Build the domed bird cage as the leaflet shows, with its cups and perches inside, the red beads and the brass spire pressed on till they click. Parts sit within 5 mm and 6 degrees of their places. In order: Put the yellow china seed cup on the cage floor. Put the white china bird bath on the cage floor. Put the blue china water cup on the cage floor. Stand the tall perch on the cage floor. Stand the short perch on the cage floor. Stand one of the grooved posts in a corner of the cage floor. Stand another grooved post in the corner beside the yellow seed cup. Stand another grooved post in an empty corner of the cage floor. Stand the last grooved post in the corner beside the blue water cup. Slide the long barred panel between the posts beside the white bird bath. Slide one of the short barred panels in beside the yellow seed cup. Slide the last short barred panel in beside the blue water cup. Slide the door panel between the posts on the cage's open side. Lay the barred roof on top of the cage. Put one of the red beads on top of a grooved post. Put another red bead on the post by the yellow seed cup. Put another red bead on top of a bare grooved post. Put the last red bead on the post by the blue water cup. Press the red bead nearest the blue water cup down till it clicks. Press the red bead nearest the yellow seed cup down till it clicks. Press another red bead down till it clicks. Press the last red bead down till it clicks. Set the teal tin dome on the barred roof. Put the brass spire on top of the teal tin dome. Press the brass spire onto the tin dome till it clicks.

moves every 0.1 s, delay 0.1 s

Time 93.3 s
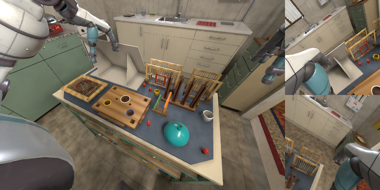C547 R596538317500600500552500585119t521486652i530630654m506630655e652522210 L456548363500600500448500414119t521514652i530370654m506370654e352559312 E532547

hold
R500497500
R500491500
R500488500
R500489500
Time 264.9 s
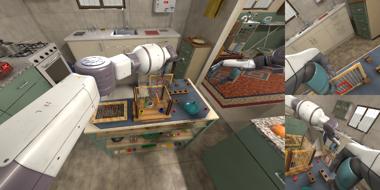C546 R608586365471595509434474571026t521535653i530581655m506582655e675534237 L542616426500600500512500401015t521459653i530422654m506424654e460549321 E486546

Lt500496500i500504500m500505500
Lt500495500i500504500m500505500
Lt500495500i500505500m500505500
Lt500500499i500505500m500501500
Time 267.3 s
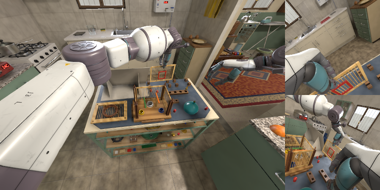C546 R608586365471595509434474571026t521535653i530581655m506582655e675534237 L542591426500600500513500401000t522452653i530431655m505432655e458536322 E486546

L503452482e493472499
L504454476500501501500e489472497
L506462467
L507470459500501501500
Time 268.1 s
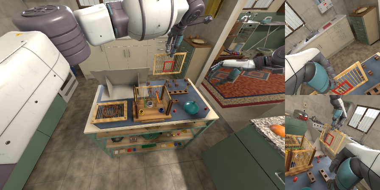C546 R608586365471595509434473571026t521535653i530581655m506582655e675534237 L545559399498600502510502401000t522452653i530431655m505432655e445517320 E486546

L476487455
L471488457499501501500
L469491459
L470492458e464493490
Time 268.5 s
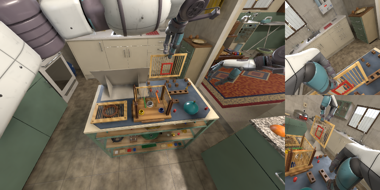C546 R608585365471595509434473571026t521535653i530581655m506582655e675534237 L536553380497600503509503400000t522452653i530431655m505432655e429511316 E486546

L472494456498500501500m501506498e467491488
L475496454
L481502452
L487506452499500501500
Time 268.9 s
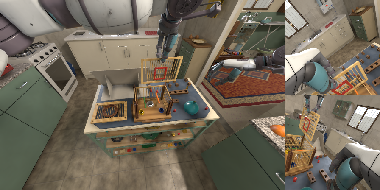C546 R608585365471595508434474571026t521535653i530581655m506582655e675534237 L524550361497600502508503400000t522452653i530431655m506432655e414508311 E486546

L492518461e488504497
L495527474e493508500
L498529487e497513502
L500524496e499513503
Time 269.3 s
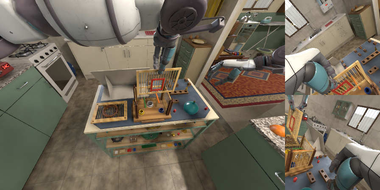C546 R608585365471595509434473571026t521535653i530581655m506582655e675534237 L519556345496600503508503400000t522452653i530431655m506433655e408510310 E486546

L500512500
hold
L500501499
hold
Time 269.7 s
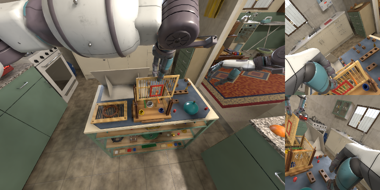C546 R608586365471595508434474571026t521535653i530581655m506582655e675534237 L519563343496600502508502400000t522452653i530431655m506433655e408514310 E486546

L500501500
L500507500501502500500
L500513499502503501500
L500515499501502501500
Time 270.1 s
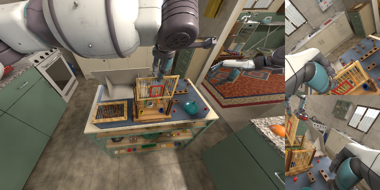C546 R608586365471595509434474571026t521535653i530581655m506582655e675534237 L519564343496600502507503400000t522452653i530431655m506433655e408515311 E486546

L500514499500501500500
L500509500
L500503500
hold
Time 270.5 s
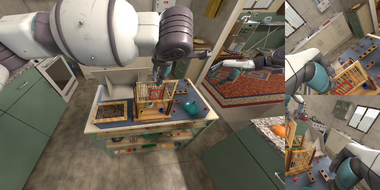C546 R608586365471595509434474571026t521535653i530581655m506582655e675534237 L519570343495600503505503400000t522452653i530431655m506433655e407518311 E486546

Lt500491497m500506497
L500500500
L500503500
L500507500
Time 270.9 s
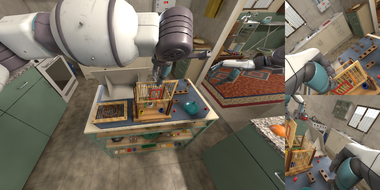C546 R608586365471595509434474571026t521535653i530581655m506582655e675534237 L519570343495600503505504400000t522453653i530431655m506433655e407518311 E486546

L500508500
L500507500e499500500
L500504500
hold
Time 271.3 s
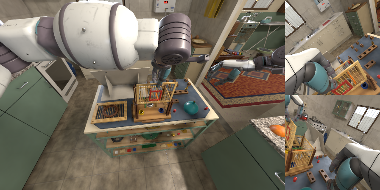C546 R608586365471595509434474571026t521535653i530581655m506582655e675534237 L519573343495600503505504400000t522453653i530431655m506433654e408519311 E486546

L500500500501500500500
L500500500
hold
L500499500
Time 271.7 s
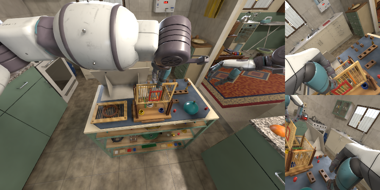C546 R608586365471595509434474571026t521535653i530581655m506582655e675534237 L519573343495600504505504400000t522453653i530431655m506433654e408519311 E486546

L500496500
L500492500
L500491500
L500492500
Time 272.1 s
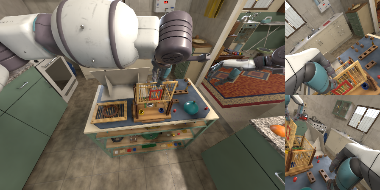C546 R608586365471595509434474571026t521535653i530581655m506582655e675534237 L519571343495600504505504400000t522453653i530431655m506433654e408518311 E486546

L500495500
hold
hold
L497500500499501497500
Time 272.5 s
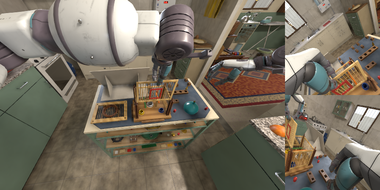C546 R608586365471595509434474571026t521535653i530581655m506582655e675534237 L519569343495600504505504400000t522453653i530431655m506433654e408517311 E486546

L494500500499502494500
L494500500
hold
L500500500
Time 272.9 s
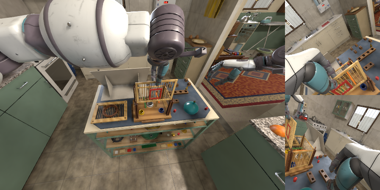C546 R608585365471595509434474571026t521535653i530581655m506582655e676534237 L518569343500600503503503400000t522453653i530431655m506433654e403520309 E486546

hold
hold
hold
L499504500500501499500
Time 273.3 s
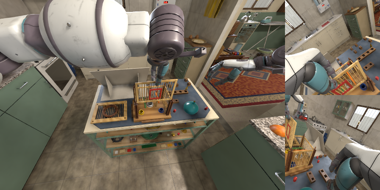C546 R608586365471595509434474571026t521535653i530581655m506582655e675534237 L518569343500600503504503400000t522453653i530431655m506433654e403520309 E486546

L500508500
L500510500
L501508500
L501505500
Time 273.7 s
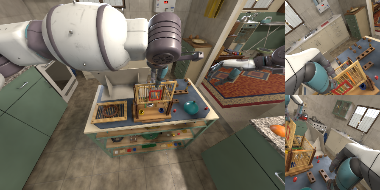C546 R608586365471595509434474571026t521535653i530581655m506582655e675534237 L518572343501600503503503400000t522453653i530431655m506433654e402522309 E486546

hold
hold
hold
L500508500e500500500
L500518500
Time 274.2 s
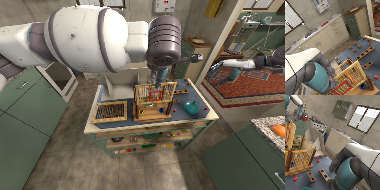C546 R608586365471595509434474571026t521535653i530581655m506582655e675534237 L518573343501600503503503400000t522453653i530431655m506433654e402523309 E486546

L501526500500499501500
L501530500
L501533501500500501500
L501533501e502516502
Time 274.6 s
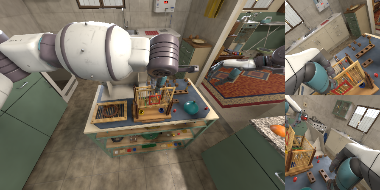C546 R608585365471595509434474571026t521535653i530581655m506582655e675534237 L518583343500600503504503400000t522453653i530431655m506433654e403528310 E486546

L500533500e501515501
L500532499e501517501
L500533499e501520501
L500531500500500500500e502518501
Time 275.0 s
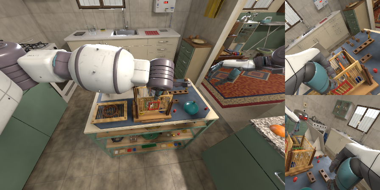C546 R608586365471595509434474571026t521535653i530581655m506582655e675534237 L518598343499600503503503400000t522453653i530431655m506433654e404536311 E486546

L500525500
L500518500
L500509500
L500503499
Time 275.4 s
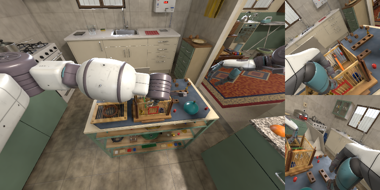C546 R608585365471595509434474571026t521535653i530581655m506582655e675534237 L518609343499600503503503400000t522453653i530431655m506433654e404542311 E486546

hold
hold
Lt499493498i500505498m500504498
Lt500498499i500502499m500501499
Lt500501500i500499500m500499500
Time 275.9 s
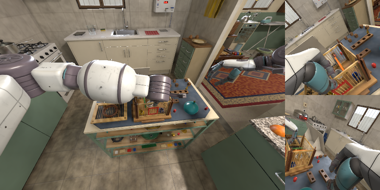C546 R608586365471595509434474571026t521535653i530581655m506582655e675534237 L518610343499600503503503400000t522453653i530431654m506433654e404543311 E486546

hold
Li500499500m500499500
Lt500501500i500499500m500499500
Lt500503500i500497500m500497500
Lt500507500i500494500m500492500
Lt500509500i500491500m500490500
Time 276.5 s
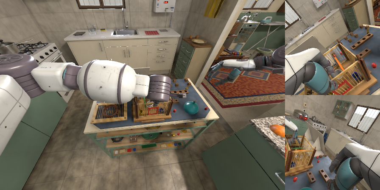C546 R608586365471595509434474571026t521535653i530581655m506582655e675534237 L518610343499600503503503400007t522456654i530428655m506430655e404543311 E486546

Lt500508500i500492500m500491500
hold
hold
Lm500499500
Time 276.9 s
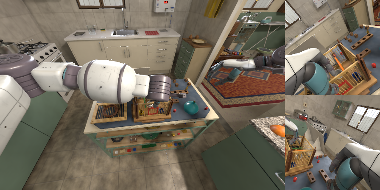C546 R608586365471595509434474571026t521535653i530581655m506582655e675534237 L518610343499600503503503400026t522465653i530419655m506419655e404543311 E486546

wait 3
L500490500t500503500i500497500m500497500
L499480500t500506500i500494500m500493500
L494472500500502500500t500509500i500491500m500491500e491480496
L486470500500506500500t500510500i500490500m500490500
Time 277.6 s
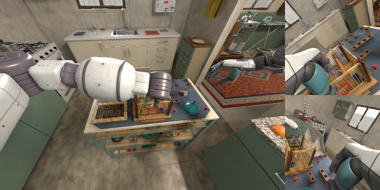C546 R608586365471595509434474571026t521535653i530581655m506582655e675534237 L518605343499600503503503400032t521468654i530416655m505416655e404541311 E486546

L472473500500511500500t500511500i500489500m500489500
L459481499499515500500t500511500i500489500m500489500
L453488500499516500500t500512500i500489500m500489500e442492462
L454493501499517500500t500511500i500489500m500489500e445494459
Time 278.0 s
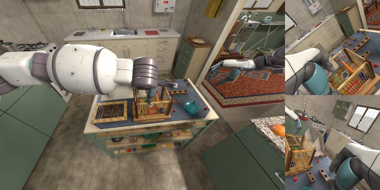C546 R608586365471595509434473571026t521535653i530581655m506582655e675534237 L507595343499600503488503401059t521481654i530402655m505402655e388534303 E486546

L457498501499517500500t500511500i500489500m500489500e450499458
L458502501500517500500t500511500i500490500m500489500e454503457
L459506503500517500500t500511500i500490500m500490500e459505458
L460509504499517499500t500511500i500490500m500490500e464505459
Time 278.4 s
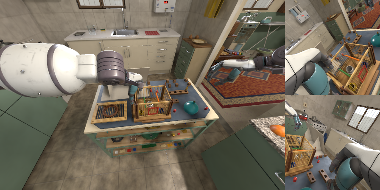C546 R608586365471595509434473571026t521535653i530581655m506582655e675534237 L488593343499600503463503407087t521495654i530388655m505388655e367533285 E486546

L462511505499517499500t500511499i500491500m500490500
L463514506499517500500t500510498i500490499m500489500
L464516507499517500500t500507499
L465517508499517500500
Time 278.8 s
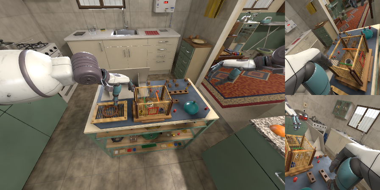C546 R608585365471595509434473571026t521535653i530581655m506582655e676534237 L472598345500600502441502420115t521510653i530374655m505374655e354535269 E486546

L465519509500517500500e488506480
L466521509500517500500
L466523509499517500500
L467526510499517500500
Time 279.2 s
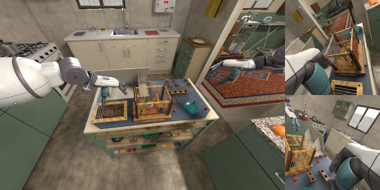C546 R608585365471595509434473571026t521535653i530581655m506582655e675534237 L456606348501600502422502437119t521514652i530371654m505370655e348538260 E486546

L469531510500517501500
L473537508500517501500
L480541507500515500500e504522504
L487542504500512501500e506519507
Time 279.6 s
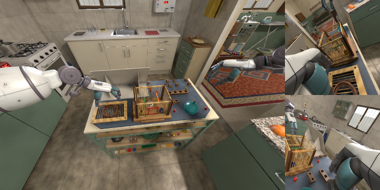C546 R608585365471595509434474571026t521535653i530581655m506582655e675534237 L443619352501600501409501459119t521514652i530371654m505370655e347547258 E486546

L494534502500507501500e505514506
L498523501
L500511500
L500503500
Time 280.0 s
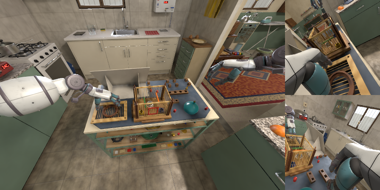C546 R608586365471595508434474571026t521535653i530581655m506582655e675534237 L439634353501600500405501470119t521514652i530371654m505370655e349554260 E486546

hold
L500500500
L500501500
L500506501
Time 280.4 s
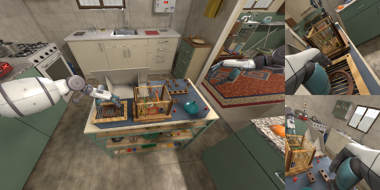C546 R608585365471595509434474571026t521535653i530581655m506582655e675534237 L439635353501600500405501470119t521514652i530371654m505370655e349554260 E486546

L500512501500501500500
L501517501
L501519500
L500517500
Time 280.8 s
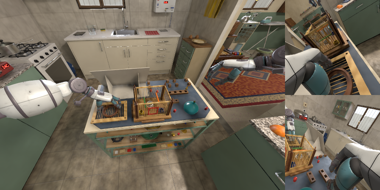C546 R608585365471595509434474571026t521535653i530581655m506582655e675534237 L439640353501600500404501471119t521514652i530371654m505370655e350557261 E486546

L499513500e501503501
L500507500
hold
hold
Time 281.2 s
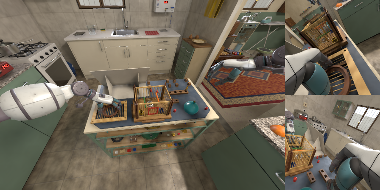C546 R608585365471595509434474571026t521535653i530581655m506582655e675534237 L439645353501600500404501471119t521514652i530371654m505370655e351559261 E486546

hold
Lt500492502i499503501m500503500
Lt500491502i499505501m500504500
Lt500492501i500505501m500504500
Li500504500m500504500
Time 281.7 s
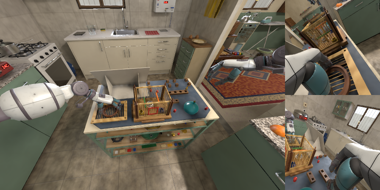C546 R608585365471595509434474571026t521535653i530581655m506582655e675534237 L439645353501600500404501471112t521507653i530375655m505373655e351559261 E486546

Lt500496500i500504500m500504500
L500501500t500497501i500501500m500501500
Lt500491502i500503501m500502500
Lt500485502i500507502m500504500
L500497500
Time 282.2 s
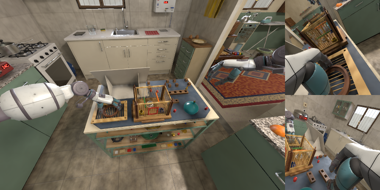C546 R608585365471595509434474571026t521535653i530581655m506582655e675534237 L439645353500600500404500471108t521505654i530377655m505374654e351559261 E486546

L500492500i500508502m500506501
L500488500
L500487500
L500489500
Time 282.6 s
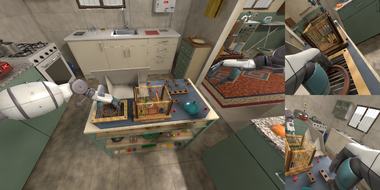C546 R608585365471595509434474571026t521535653i530581655m506582655e675534237 L439641353501600500404501471107t521504654i530378655m505374655e351558261 E486546

hold
hold
hold
hold
L500489500
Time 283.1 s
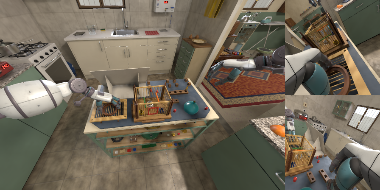C546 R608585365471595509434474571026t521535653i530581655m506582655e675534237 L439639353501600500404501471107t521504654i530378655m505374655e350557261 E486546

L501476500e497488498
L502462501e497481499
L504455501e496479498
L506450501e498479501
